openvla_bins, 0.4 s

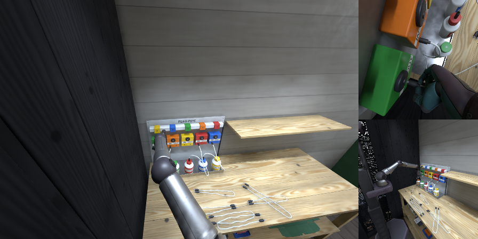R -206 258 990, -73 32 60, 63 64 44, 0, tips 18 38 105, 19 55 107, 7 44 64, -10 41 57, -22 41 52. Base. Camera 929, 0 -88 -47

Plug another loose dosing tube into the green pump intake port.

126 123 132 128 128 128 0 128 130 126 128 126 128 128 129 127 128 129 127 128 129 127 128 128 128
